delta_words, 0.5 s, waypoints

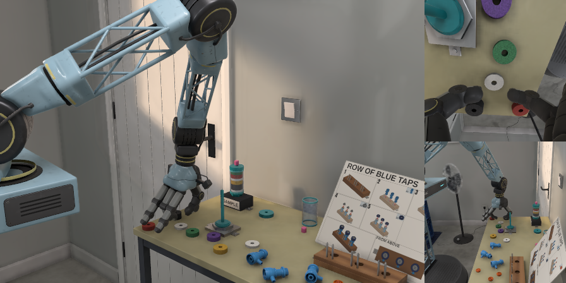R -110 617 1467, -11 99 6, -66 -3 -75, 39, tips 0 -32 158, 30 122 159, 0 30 160, -30 123 159. Camera 1387, -1 25 97, 100 2 0

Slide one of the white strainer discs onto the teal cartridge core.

R left 2 down 35 away 1 tipaway 0t500500500i500503497m500500500r500503498
